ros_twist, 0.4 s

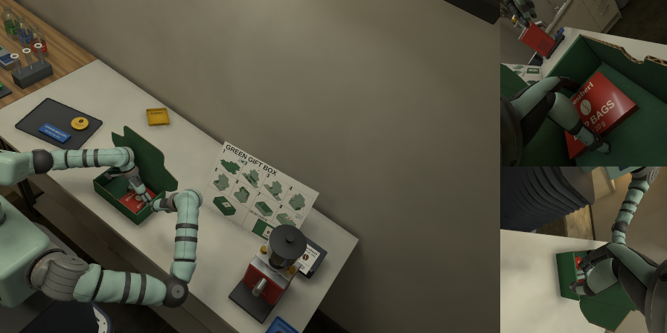R 466 -210 1021, 33 17 -93, -52 85 -3, 30, tips 12 18 104, 18 61 106, 4 61 105. L 507 -43 877, 0 0 -100, 1 100 0, 81, tips 13 20 98, 18 -100 98, 4 -99 100. Base. Camera -137 -732 2316, 59 24 -77, 57 -80 19

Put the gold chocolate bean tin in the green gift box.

right_twist: {linear: {x: 0.000, y: 0.000, z: 0.000}, angular: {x: 0.00, y: 0.00, z: 0.00}}
right_gripper: {position: 0.031}
right_thumb: {thumb_x: 0.000, thumb_y: 0.000, thumb_z: 0.000}
right_index: {index_x: 0.000, index_y: 0.000, index_z: 0.000}
right_middle: {middle_x: 0.000, middle_y: 0.000, middle_z: 0.000}
left_twist: {linear: {x: 0.001, y: 0.003, z: 0.088}, angular: {x: 0.00, y: 0.00, z: 0.00}}
left_gripper: {position: 0.081}
left_thumb: {thumb_x: -0.002, thumb_y: -0.010, thumb_z: 0.005}
left_index: {index_x: 0.000, index_y: 0.009, index_z: 0.005}
left_middle: {middle_x: 0.000, middle_y: 0.003, middle_z: 0.001}
cmd_vel: {linear: {x: 0.000, y: 0.000}, angular: {z: 0.000}}
